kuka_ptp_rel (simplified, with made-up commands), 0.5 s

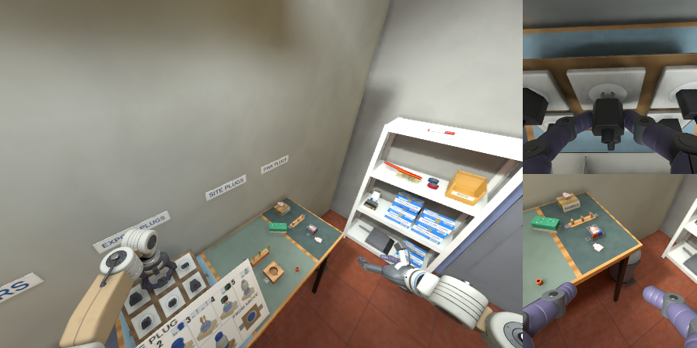R joints -16 19 29 119 -50 -44 134, 397 -417 249, 77 0 -64, 0 -100 0, 64, tips 0 -41 146, 0 40 146. L joints 28 3 2 66 -13 -93 136, 457 311 138, 2 5 -100, 59 -81 -2, 23, tips 0 18 145, 0 -21 146. Torso joints 614. Base. Camera 103 -11 805, 83 -9 -54, -11 -99 0

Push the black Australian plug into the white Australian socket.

R: PTP_REL {A1 0.23, A2 0.02, A3 -0.16, A4 -0.17, A5 0.03, A6 -0.17, A7 -0.04}
R: GRIP(64.2)
L: PTP_REL {A1 2.60, A2 0.91, A3 -0.63, A4 -6.87, A5 0.69, A6 4.29, A7 -0.66}
L: GRIP(7.6)
